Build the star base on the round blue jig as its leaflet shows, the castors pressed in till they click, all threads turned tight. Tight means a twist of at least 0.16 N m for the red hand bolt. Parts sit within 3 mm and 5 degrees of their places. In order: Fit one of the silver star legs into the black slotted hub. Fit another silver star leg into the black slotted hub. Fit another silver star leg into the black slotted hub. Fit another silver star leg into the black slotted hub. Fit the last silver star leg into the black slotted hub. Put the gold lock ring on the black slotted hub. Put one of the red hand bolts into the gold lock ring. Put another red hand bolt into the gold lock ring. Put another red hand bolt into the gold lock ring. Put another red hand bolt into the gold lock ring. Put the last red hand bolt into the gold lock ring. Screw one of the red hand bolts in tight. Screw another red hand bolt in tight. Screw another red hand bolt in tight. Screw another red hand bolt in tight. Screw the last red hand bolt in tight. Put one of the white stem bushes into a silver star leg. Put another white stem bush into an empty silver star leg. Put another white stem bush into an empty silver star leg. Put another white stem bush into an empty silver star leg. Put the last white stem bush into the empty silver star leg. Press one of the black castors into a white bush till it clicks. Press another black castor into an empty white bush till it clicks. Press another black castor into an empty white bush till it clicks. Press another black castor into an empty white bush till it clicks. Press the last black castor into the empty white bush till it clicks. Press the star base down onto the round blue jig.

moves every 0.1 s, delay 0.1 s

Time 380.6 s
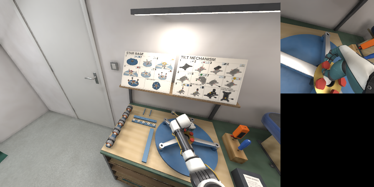C536 R590677367498600500590501543019t515530624i523565625m506563625r490542557l478542552e562630276 E487535

R499498500499549499500t503520493i499491497m500492497
R500498500499545499500t502517495i499492498m500493498
R499497499500533499500t501508498i499496499m500496499
R499497499t501500500i499500500m500499500
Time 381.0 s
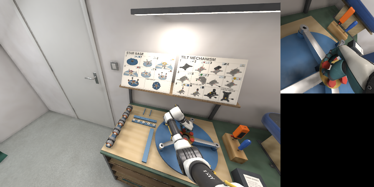C536 R590677368499600500597501475019t515530624i524565625m506564625r490543556l478542551e552619295 E487535

R499498499500494500500t501498500i500502500m500502500
R499498499500475500500t501497500i500503500m500503500
R500498498501463500500
R500498499501455500500
